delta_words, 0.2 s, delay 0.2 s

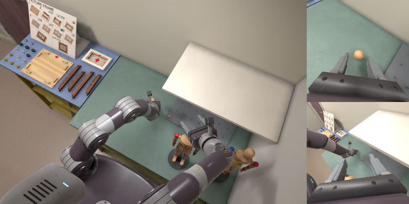R 161 841 319, -29 57 77, 93 -1 36, 67. L -2 1208 596, -1 73 68, 100 1 0, 55. Base. Camera 1284, 0 90 44, 100 0 0

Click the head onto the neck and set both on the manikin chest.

R left 1 L right 2 down 13 away 10 B500500500
